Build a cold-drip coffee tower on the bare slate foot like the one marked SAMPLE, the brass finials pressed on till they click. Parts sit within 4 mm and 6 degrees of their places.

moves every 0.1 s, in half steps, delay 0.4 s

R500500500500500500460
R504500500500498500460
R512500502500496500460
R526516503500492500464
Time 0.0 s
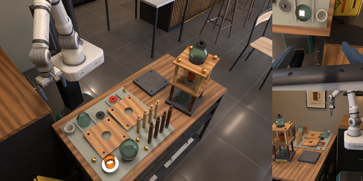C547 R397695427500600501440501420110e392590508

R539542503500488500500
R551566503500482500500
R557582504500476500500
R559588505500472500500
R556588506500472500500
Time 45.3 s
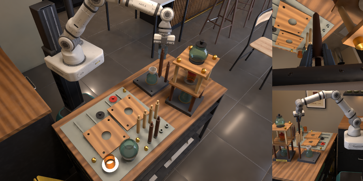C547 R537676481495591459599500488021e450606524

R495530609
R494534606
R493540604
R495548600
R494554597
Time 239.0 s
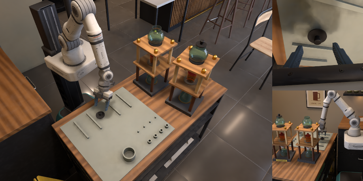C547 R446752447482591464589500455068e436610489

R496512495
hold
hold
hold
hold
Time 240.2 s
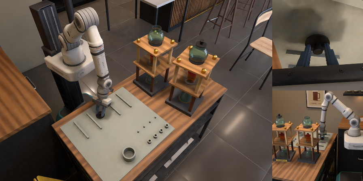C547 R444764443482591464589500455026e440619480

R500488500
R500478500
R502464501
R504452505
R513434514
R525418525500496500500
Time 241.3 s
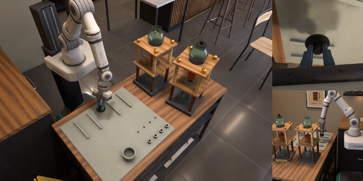C547 R447747445482591464590500456020e433607492

R547412547500494500500
R547414547500494500500
R550414546502494501500
R552416547502494501500
R553416550500492500500
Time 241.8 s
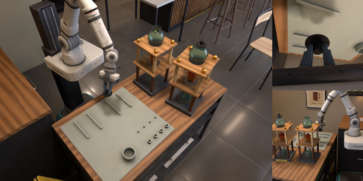C547 R459723457484591463592500461020e423594512

R553418550500492500500
R553418550500492500500
R554418550500492500500
R556420551500494500500
R556422551500494500500
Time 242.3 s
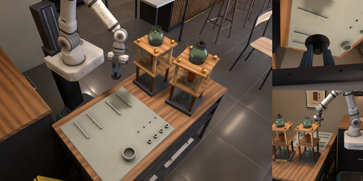C547 R471702469486591462594501466020e414589525

R558422552500492500500
R557424554501492498500
R559426555501494498500
R559426555500494500500
R560428556500492500500
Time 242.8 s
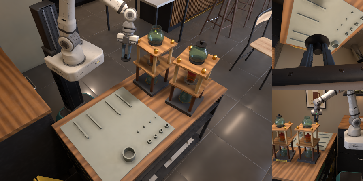C547 R487677485488591461596501474020e411588531

R562430557500492500500
R561430559500494500500
R566432559500494500500
R566436559500494500500
R566440559500496500500
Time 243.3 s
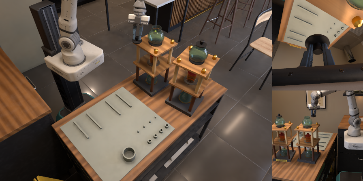C547 R502659499491591460598501480020e416589533

R564446558500496500500
R556458551500496500500
R546472541
R532490525500498500500
R519504511
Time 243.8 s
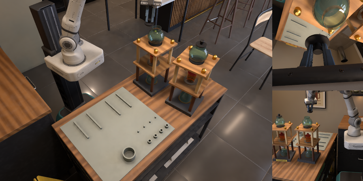C547 R520638517494591460599501486020e432594537

hold
R500500500
hold
hold
R500510496
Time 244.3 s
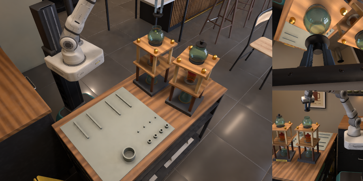C547 R531633526494591459599501488020e445602541

R498520487
R497536480
R496546477
R496548482
R497542489
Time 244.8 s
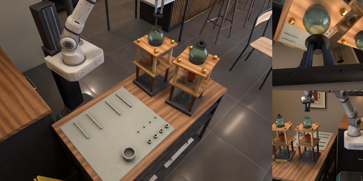C547 R532634526494591459599501488020e444602541

R498530495
R499520497
R500514500
R499510502
R499506502
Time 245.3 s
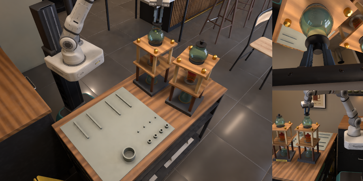C547 R531644522494591459599501488020e441600539

hold
hold
R500512500
R501522498
R499528497
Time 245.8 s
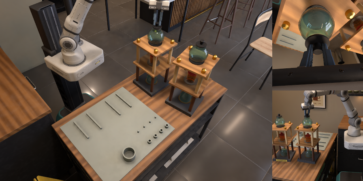C547 R531648521495591459599501488020e441599539

R501530498
R501530498502500501500
R502534496
hold
R502530496
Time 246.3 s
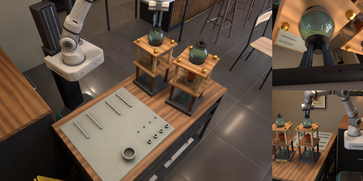C547 R530650521495591459599500488020e440599539

R504520497
R503508499
R500504500
R500502500
hold
hold
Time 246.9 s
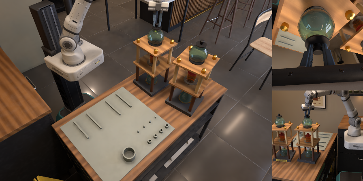C547 R530650521496591459599499488020e440599539

hold
R500502500501500503540
R500502500501500503540
R500502500500500500540
R500502500500500500540
R497502501502500501540
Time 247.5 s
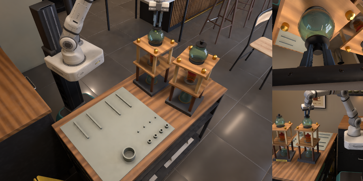C547 R531650521495591459599500488020e440599539

R500502500501500503540
R498504499500500500540
R500504500500500500540
R497504501500500500540
R500506500500500500533
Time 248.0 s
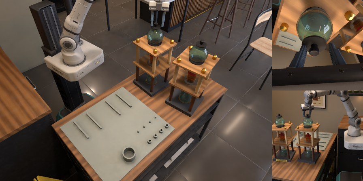C547 R531650521495591460599500488055e441599539

hold
hold
hold
hold
hold
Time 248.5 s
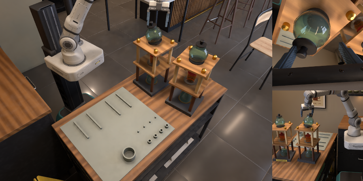C547 R530650521494591460599501488100e441599539

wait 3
R502500501
R502490505
R502474513
R500452521
R486438526
R460430526
R436430524
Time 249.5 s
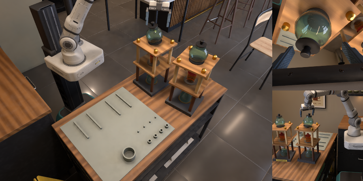C547 R531650522494591460599502488110e441599539

R423436519
R419446515
R418454512
R426462510
R441470508
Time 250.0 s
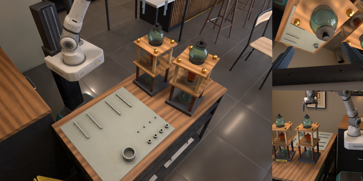C547 R523633528495591460599501488110e435596541

R459478505
R474486502
R486492501
R495498502
hold
